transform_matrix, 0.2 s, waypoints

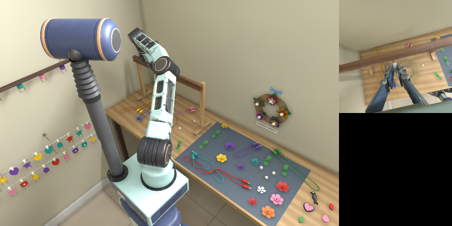R 504 525 351, 37 1 -93, 3 -100 0, 14. Base. Camera -325 -507 1123, 51 57 -65, 71 -70 -7
matrix: 0.929 0.030 0.368 0.504 0.027 -1.000 0.012 0.525 0.369 -0.001 -0.930 0.351; gripper: 0.014
base: 0.000 0.000 0.000

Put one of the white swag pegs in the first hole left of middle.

matrix: 0.927 0.032 0.373 0.510 0.029 -0.999 0.015 0.526 0.374 -0.003 -0.928 0.352; gripper: 0.000
